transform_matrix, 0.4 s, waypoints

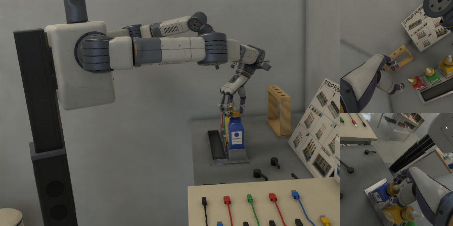R 563 -113 189, 0 2 -100, -100 -9 0, 47, tips 15 16 124, 24 77 126, 6 78 125, -10 40 66, -21 39 59. L 668 135 323, 0 0 -100, -92 39 0, 49, tips 16 -15 124, 24 -79 125, 6 -79 126, -10 -41 66, -21 -39 60. Base. Camera -142 -1372 587, 32 91 -26, 93 -36 -9
right matrix: 0.090 -0.996 0.002 0.563 -0.996 -0.090 0.021 -0.113 -0.021 -0.004 -1.000 0.189; gripper: 0.047; thumb: 0.015 0.016 0.124; index: 0.024 0.077 0.126; middle: 0.006 0.078 0.125; ring: -0.010 0.040 0.066; little: -0.021 0.039 0.059
left matrix: -0.385 -0.923 0.002 0.668 -0.923 0.385 -0.003 0.135 0.002 -0.003 -1.000 0.323; gripper: 0.049; thumb: 0.016 -0.015 0.124; index: 0.024 -0.079 0.125; middle: 0.006 -0.079 0.126; ring: -0.010 -0.041 0.066; little: -0.021 -0.039 0.060
base: 0.000 0.000 0.000

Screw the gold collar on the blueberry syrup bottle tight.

right matrix: 0.381 -0.925 0.003 0.564 -0.925 -0.381 0.001 -0.114 0.000 -0.003 -1.000 0.188; thumb: 0.015 0.015 0.124; index: 0.024 0.078 0.126; middle: 0.006 0.077 0.125; little: -0.022 0.039 0.059
left matrix: -0.385 -0.923 0.005 0.667 -0.923 0.385 0.012 0.134 -0.013 0.000 -1.000 0.323; thumb: 0.015 -0.015 0.124; middle: 0.006 -0.079 0.125; ring: -0.010 -0.041 0.065
